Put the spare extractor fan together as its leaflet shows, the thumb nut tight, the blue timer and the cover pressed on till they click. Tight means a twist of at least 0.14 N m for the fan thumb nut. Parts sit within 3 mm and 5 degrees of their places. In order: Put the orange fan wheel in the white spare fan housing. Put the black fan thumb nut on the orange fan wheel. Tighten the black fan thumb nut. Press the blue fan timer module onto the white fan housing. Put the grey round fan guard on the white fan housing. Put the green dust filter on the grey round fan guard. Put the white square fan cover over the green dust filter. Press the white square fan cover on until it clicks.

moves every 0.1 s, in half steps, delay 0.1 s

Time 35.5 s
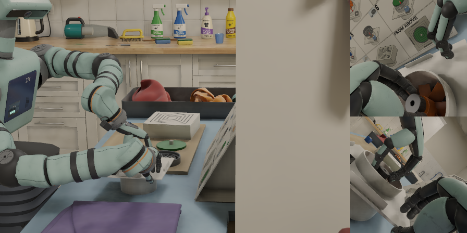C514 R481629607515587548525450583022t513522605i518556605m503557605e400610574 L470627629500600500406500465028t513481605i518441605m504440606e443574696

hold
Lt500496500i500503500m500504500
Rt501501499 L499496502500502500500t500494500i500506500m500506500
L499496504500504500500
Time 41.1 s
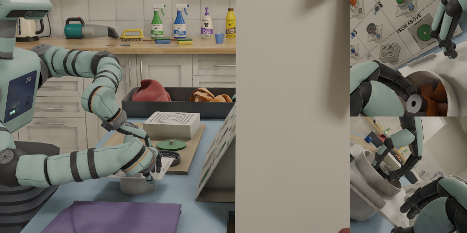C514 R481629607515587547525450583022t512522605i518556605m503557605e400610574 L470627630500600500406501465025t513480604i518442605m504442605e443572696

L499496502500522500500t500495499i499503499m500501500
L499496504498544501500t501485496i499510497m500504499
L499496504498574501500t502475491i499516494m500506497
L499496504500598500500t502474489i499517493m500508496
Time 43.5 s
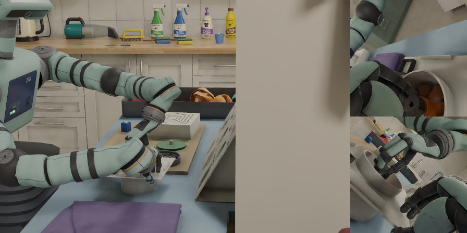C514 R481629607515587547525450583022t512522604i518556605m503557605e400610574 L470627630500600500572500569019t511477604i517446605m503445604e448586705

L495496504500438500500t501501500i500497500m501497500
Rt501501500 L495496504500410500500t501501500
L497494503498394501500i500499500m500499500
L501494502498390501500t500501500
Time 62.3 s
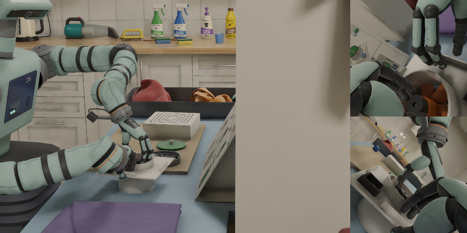C514 R464629611514587547525451583022t513522605i518556605m503557605e383614567 L469627631499600500408499540028t513481604i517440605m503440605e454569714

L501498502501390498500
L499498502502422499500
L497494503502468499500
hold
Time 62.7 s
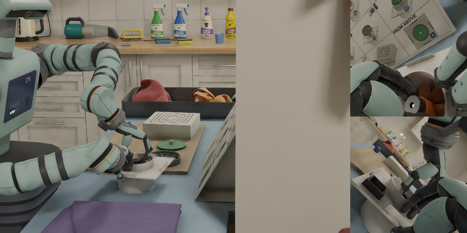C514 R463629611514587548525450583022t513522605i518556605m503557605e382614566 L469628631500600500406500465028t513481604i517440605m503440605e442565696

hold
R499496502501500498500t500502500i500498500m500499500 L495498505t500499500i501501500m500501500
Rt500506500i500495500m500496500 L495498505502502499500t500495500i501505500m500505500
Ri500494500 L497496505500504500500
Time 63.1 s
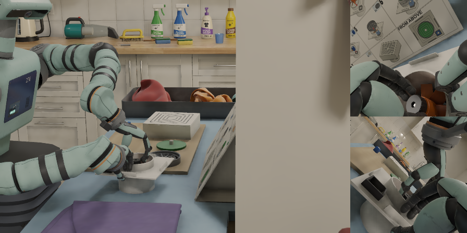C514 R463629612514587548525450583022t513522605i518556605m503557605e382615566 L469627631500600500407500464028t513481604i517440605m503440605e442565696

R499496502t500505500i500494500m500495500 Lt500495500i500505500m500505500
Rt500505500i500494500m500495500 L499496502500502500500i499502500m500501500
Rt500505500i500494500m500495500 L499496502500508500500t500490497i499506498m500502499
Rt500500499i500494500m500495500 L497498503500534500500t501485495i499509497m500503498
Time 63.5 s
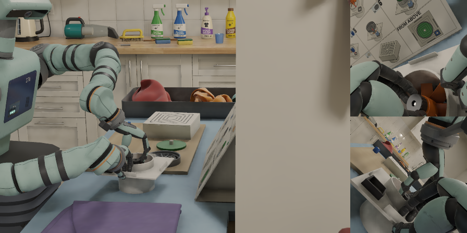C514 R463629611515586548525450583010t513528605i518549606m503551605e382615567 L469627631500600500406500466021t513479605i518444606m503445605e442565696

Rm500495500 L497498505500562500500t501483494i500511496m500504498
Ri500499499m500495500 L499498504500576500500t501483494i500512496m501505498
Rt500507498i499493497m500499499 L499498502500582500500t501481493i500514495m501506498
Rt501518495i499488495m500497498 L499496502498584501500t501479493i499515495
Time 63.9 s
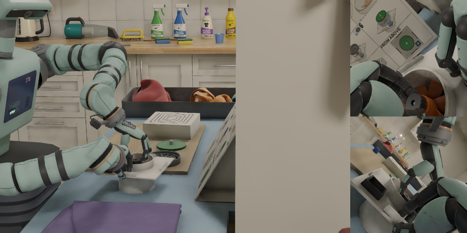C514 R463629612515586548525449583006t513527604i518546606m503546606e382615567 L469628631500600501400500506018t514476604i518445605m503445604e449566706

Rt503526490i498482492m500494496 L497496503498578501500t501477491i499516494m500507497
Rt503526489i498481491m501493496 L499496502500550500500
Ri497480491m501492496 L499496502t501475491i498518494m500509497
Ri497480490
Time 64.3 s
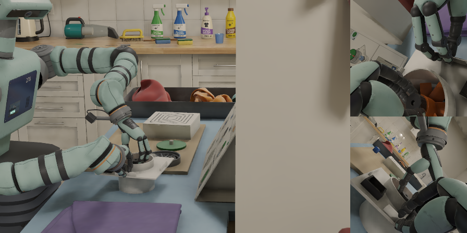C514 R463629611515587548525450583000t513533604i519545606m504546605e382614566 L469628632501600501417500556018t514476604i519445605m503446604e456572719

L499496502498500501500
hold
hold
L499498502500536500500
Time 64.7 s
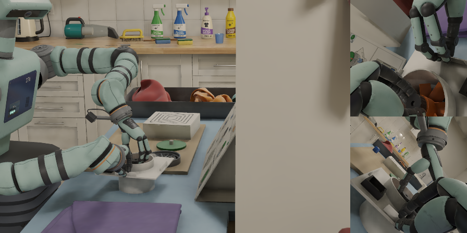C514 R463629611515587548525450583000t513533604i518545606m504546605e382614566 L469627631501600500417501556018t514476604i517445605m503446605e456572719

L497498503500566500500
L499498504500548500500
R499498502 Lt498476490m501507497
Lt496477491
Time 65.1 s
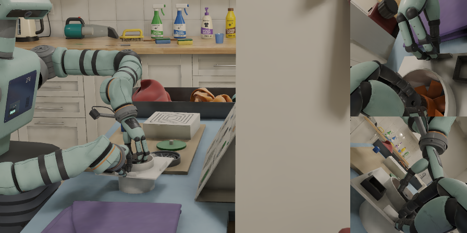C514 R463629612515587548525450583000t513533604i518545606m504546605e382614566 L469628632501600500438500579017t517475604i516445606m503447604e458576724

hold
L497498503500508500500t494478491i501518493m501505498
L497498503500538500500
L497498503500562500500
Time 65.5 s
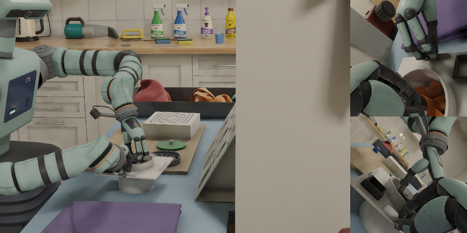C514 R463629611515587548525450583000t513533604i518545606m504546605e382614566 L469627632501600500441500580017t517475604i516445606m503447604e458576725

L499498502498546501500
L499498502498518501500t494476490i500519493m501505498
hold
hold
